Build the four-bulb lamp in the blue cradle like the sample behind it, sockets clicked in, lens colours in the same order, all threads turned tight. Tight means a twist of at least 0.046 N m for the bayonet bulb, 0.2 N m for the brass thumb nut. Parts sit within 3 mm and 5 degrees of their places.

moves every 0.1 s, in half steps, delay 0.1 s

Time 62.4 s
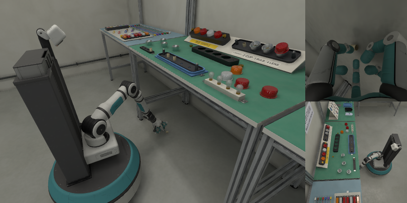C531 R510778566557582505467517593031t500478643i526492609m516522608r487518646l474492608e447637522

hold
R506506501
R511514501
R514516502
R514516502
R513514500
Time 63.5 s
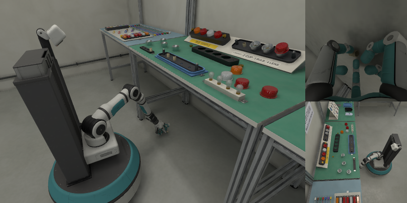C531 R515785567556583504467518593031t500478643i526492609m516522608r487518646l474492608e451646522

hold
hold
hold
R500498500
Rt500504501r502497500
hold
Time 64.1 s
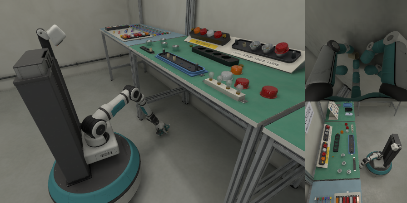C531 R516787567556583504467518593031t500479644i526492609m516522608r487518646l474492608e451647522

Rt500505501
Rt500505500r502497500
hold
hold
Rt500503498r502497500
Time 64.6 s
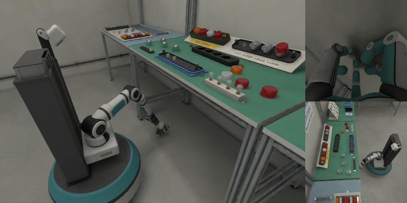C531 R516787567556583504467518593024t500484645i526492609m516522608r489515647l474492608e451647522

Rt500502498
Rt500501498r502496499
Rr503495498
Rt500502498r503495497
Rt500504497
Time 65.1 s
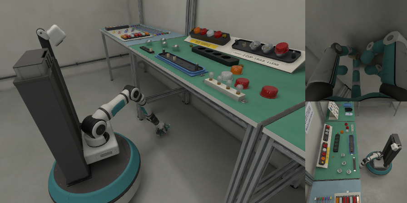C531 R516787567556583504467517593024t500484643i526492609m516522608r490514648l474492608e451647522

hold
Rt500503499r502497500
Rt500505497
hold
Rt500504497
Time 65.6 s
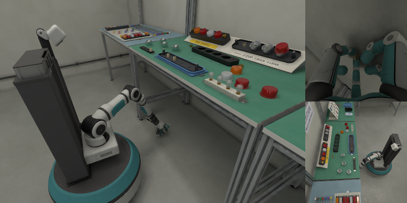C531 R516787567556583504467517593023t500486642i526492609m516522608r490514648l474492608e451647522

Rt500505497
hold
Rt500506496
Rt500507496
Rt500508495
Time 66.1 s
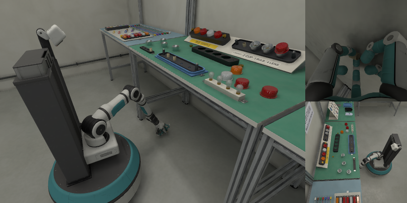C531 R516786567556583504467517593023t500486642i526492609m516522608r491514649l474492608e451646522

Rt500508496
Rt500507496
Rt500506497
Rt500504497
hold
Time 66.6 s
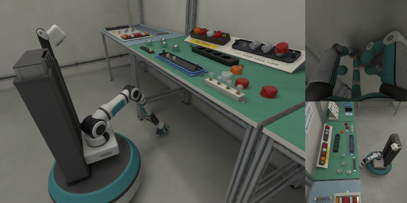C531 R516786567556583504467517593022t500487642i526492609m516522608r491514649l474492608e451646522

R501494502t500503498
R501488502t500504497
R500484500
R499482498t500503498
R486474495502502503500t500502498r502496499
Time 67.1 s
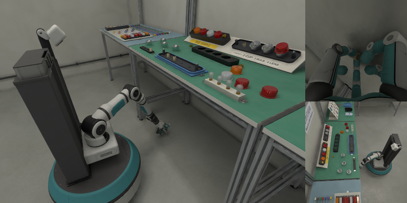C531 R516784567556583504467517593022t500487641i526492609m516522608r491515649l474492608e451645522

R474466492502504506500t500501499
R468460492503504508500t500500499r502496499
R467462490502504509500t500501498
R467462490502506509500
R468462492502506509500
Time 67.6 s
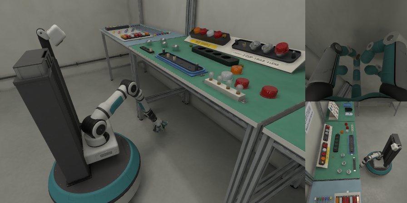C531 R508774565550586504470513594022t500487640i526492609m516522608r492515650l474492608e447632520

R468462492502504509500
R464462490502506509500
R451464485504510512500
R434466480505516516500
R424468478506518518500
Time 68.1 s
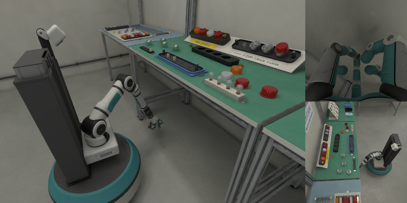C531 R494765561541591503477507597023t500486640i526492609m516522608r492515650l474492608e442619516

R424468478505518519500
R426468476505518519500
R424466478505518519500
R424466478503518520500
R424468478503518520500
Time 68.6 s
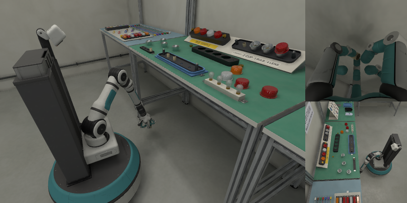C531 R473756555525597502494500600023t500486640i526492609m516522608r492515650l474492608e434606511

R426470476503520520500
R426468476502520519500
R424468478500520520500
R427470478500518520500
R441474483499514516500
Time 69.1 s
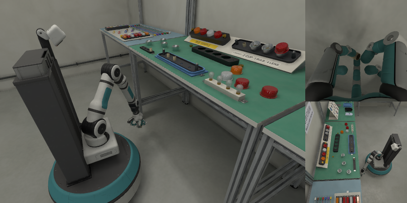C531 R452748549508600501512498599022t500487640i526492609m516522608r492515650l474492608e426596504

R456480486499512511500
R463484488500510510500
R467484490500508510500
R479490493499506506500
R493496498
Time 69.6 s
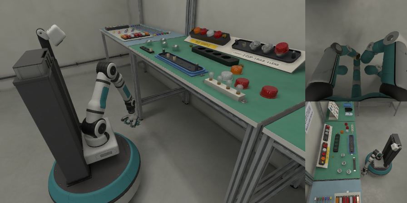C531 R442744546500600500521500598022t500486640i526492609m516522608r492515650l474492608e422592500

hold
hold
R500496500
R500492500
R500486500e500488500
R500480500e502480503
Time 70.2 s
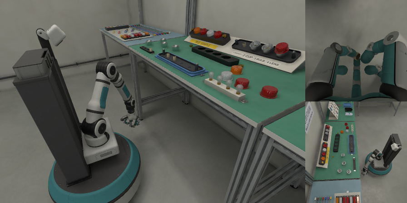C531 R442743546500600500521500598022t500487639i526492609m516522608r492515650l474492608e422592500

R500474500e502474503
R500468500e501470502
R500462500e500464500
R500456500e499460498
R499450498e498456494
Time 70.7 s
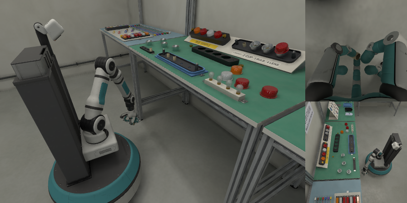C531 R442735546500600500521500598022t500487640i526492609m516522608r492515650l474492608e422584500

R499450498e498456494
R499454498e499458498
R502460499e501460502
R502462499e502462503
R499458498e500460500
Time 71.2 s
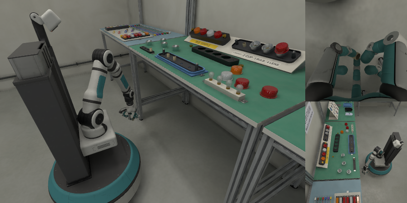C531 R442722546500600500521500598022t500487639i526492609m516522608r492515650l474492608e422570499

R499458498e500460500
R500458500e501462502
R500458500e500460500
R500458500e500460500
R499460498e501462502
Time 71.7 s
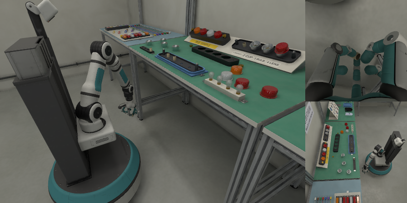C531 R442712546500600500521500598022t500487640i526492609m516522608r492515650l474492608e422561499

R499458498e500460500
R499458498e501460502
R500460500e502460503
R500458500e501460502
R500456500e500460500
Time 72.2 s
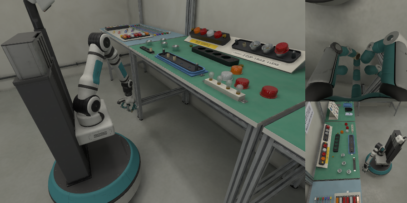C531 R442699546500600500521500598022t500487640i526492609m516522608r492515650l474492608e422547499

R500458497e500460500
R500460497e501462502
R500460500e501462502
R500460500e501462502
R499456498e500460500
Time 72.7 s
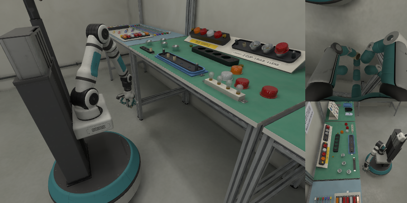C531 R442688546500600500521500598022t500487640i526492609m516522608r492515650l474492608e422536499

R499458498e500460500
R500460500e501462502
R500458500e500460500
R499458498e500460500
R499458498e500460500
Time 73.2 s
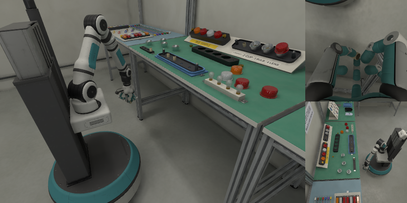C531 R442678546500600500521500598022t500487640i526492609m516522608r492515650l474492608e422527499

R500460497e501462502
R502460499e501462502
R500460500e501462502
R499458498e500462500
R499460498e500462500
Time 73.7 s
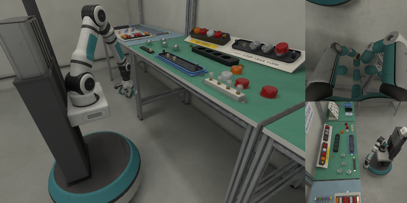C531 R442666546500600500521500598022t500487639i526492609m516522608r492515650l474492608e422514499

R499462498e501464502
R499462498e501462502
R499458498e500460500
R500458500e500460500
R500458500e501462502
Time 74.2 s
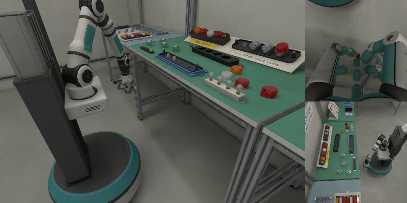C531 R442657546500600500521500598022t500486640i526492609m516522608r492515650l474492608e422506499

R500460497e501462502
R500462497e502462503
R499468498e503466508
R500474500e503472508
R500480500e501482504
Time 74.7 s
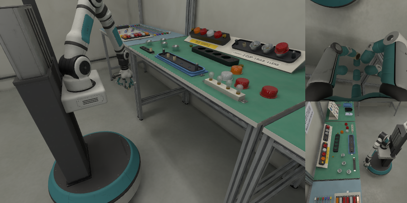C531 R442646546500600500521500598022t500487639i526492609m516522608r492515650l474492608e422494500

R499486498e500490500
hold
hold
hold
R502494499
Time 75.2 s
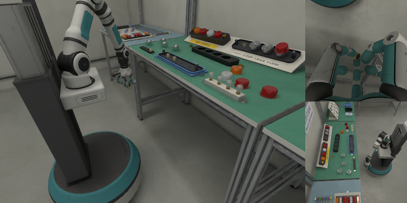C531 R442644546500600500521500598022t500487640i526492609m516522608r492515650l474492608e422492500

R502490499e501492502
R499482498e501484502
R499476498e501478502
R499470498e501472502
R499462498e501464502
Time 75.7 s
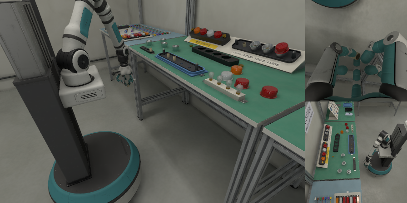C531 R442640546500600500521500598022t500487639i526492609m516522608r492515650l474492608e422489500

R499454498e500458500
R499450498e499454496
R500448497e498454494
R500450497e499456496
R499456498e500460500
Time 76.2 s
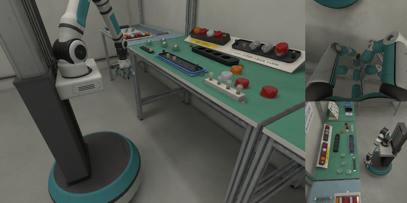C531 R442626546500600500521500598022t500487640i526492609m516522608r492515650l474492608e422475499

R499460498e501462502
R499458498e500462500
R500458497e501462502
R500458497e501460502
R499456498e501460502
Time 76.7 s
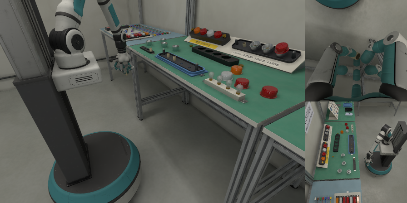C531 R442616546500600500521500598022t500487639i526492609m516522608r492515650l474492608e422466499

R499458498e500460503
R499456498e501460502
R500458500e501460502
R499456498e500460500
R500458497e500460500
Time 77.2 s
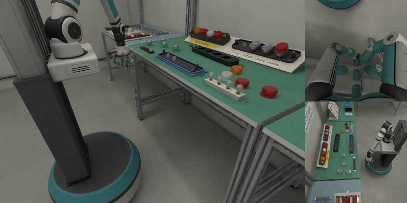C531 R442603546500600500521500598022t500487639i526492609m516522608r492515650l474492608e422452499

R500460497e501462502
R499460498e501462502
R499456498e500460500
R499458498e501460502
R500458497e501460502
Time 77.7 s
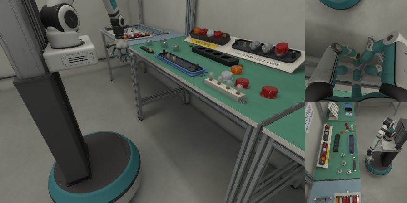C531 R442592546500600500521500598022t500487640i526492609m516522608r492515650l474492608e422441499

R500456497e500460500
R499458498e501462502
R499460498e500462503
R499460498e501462502
R500460497e501462502
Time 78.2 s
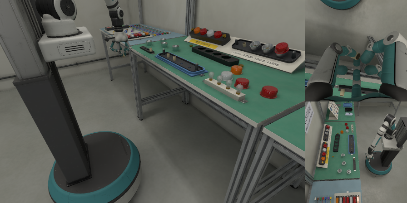C531 R442582546500600500521500598022t500487639i526492609m516522608r492515650l474492608e422432499

R500458497e501460502
R499456498e500458500
R499458498e498460501
R499458498e500462500
R499458498e500462500
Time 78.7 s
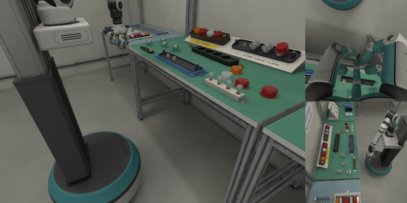C531 R442570546500600500521500598022t500487640i526492609m516522608r492515650l474492608e422419499

R500460497e501462502
R499466496e503466508
R499474498e503470510
R499482498e503482508
R499488498e501490502
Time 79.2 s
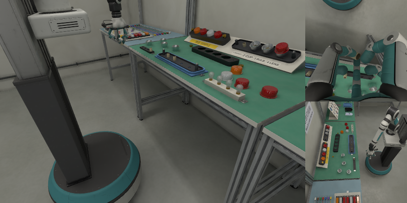C531 R442562546500600500521500598022t500487639i526492609m516522608r492515650l474492608e422410500

hold
hold
hold
hold
R500498497 B503500500
B509500500
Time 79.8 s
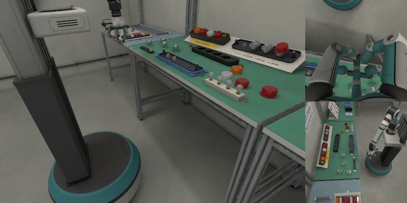C531 R442561546500600500521500598022t500487640i526492609m516522608r492515650l474492608e422410500

B518500500
B528500500
B537500500
B543500500
B547500501
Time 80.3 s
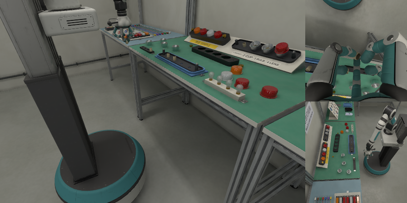C531 R455561552500600500521500598022t500487639i526492609m516522608r492515650l474492608e438410507

B548500501
B548500500
B545500500
B540500500
B533500500
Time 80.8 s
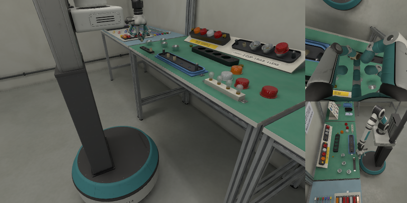C531 R477561561500600500521500598022t500487640i526492609m516522608r492515650l474492608e457410515

B526500500
B516500500
B506500500
hold
hold
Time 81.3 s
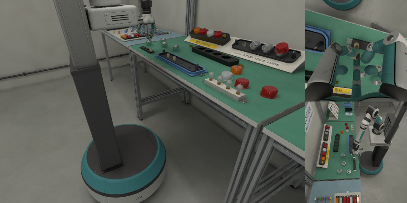C531 R488561566500600500521500598022t500487640i526492609m516522608r492515650l474492608e468410520

hold
hold
hold
hold
hold
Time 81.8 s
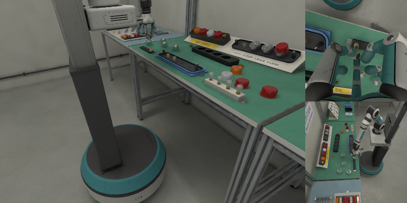C531 R488561566500600500521500598022t500487639i526492609m516522608r492515650l474492608e468410520

R528500484506498508500
R555504470515496516500
R569504462517496519500
R570504463518496517500
R569506465519494518500
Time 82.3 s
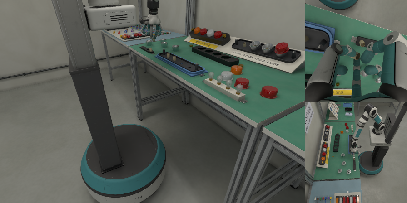C531 R500562560488599510520492598022t500487640i526492609m516522608r492515650l474492608e480411514

R570506463519494518500
R575506462521494517500
R573506461522494518500
R573506461520494520500
R573506461519496518500
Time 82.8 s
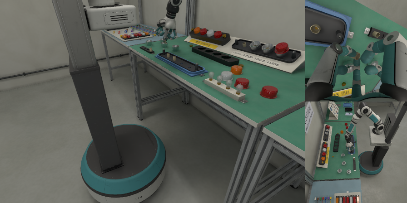C531 R519564551470591528518477596022t500487639i526492609m516522608r492515650l474492608e500418505

R573508461519496518500
R573508461522496518500
R575508462522496518500
R575508462521496517500
R560514469515496513500
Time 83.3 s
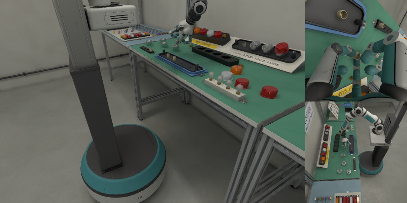C531 R540566541453577543519462590022t500487639i526492609m516522608r492515650l474492608e519434494

R535526480508498507500
R520534490
R514534492
R514534492
R517536492
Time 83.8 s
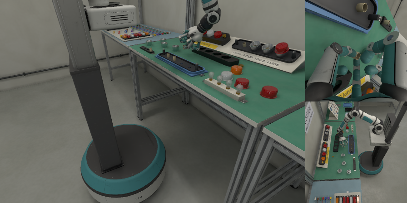C531 R548573537449572546520458588022t500487639i526492609m516522608r492515650l474492608e525444492

R512530493
R505520496
R500514497
R499514498
R499514498
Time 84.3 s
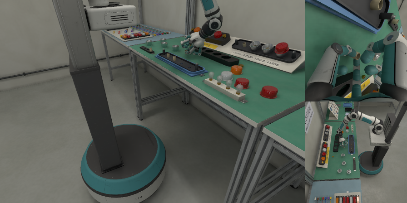C531 R551582536449573546520458588022t500487639i526492609m516522608r492515650l474492608e528452492

R499512498
R499508498
R499504498
hold
hold
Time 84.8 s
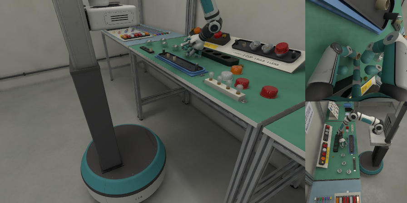C531 R551584536449573546520458588022t500487639i526492609m516522608r492515650l474492608e528454492

hold
hold
R496498498
hold
R496500498
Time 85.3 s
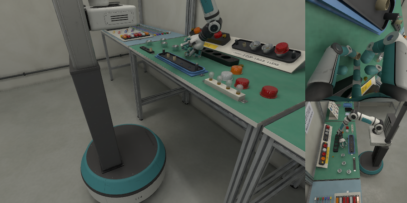C531 R551584536449573546520458588022t500487639i526492609m516522608r492515650l474492608e528453492

hold
hold
hold
Rt500494501r497502500
Rr496501500
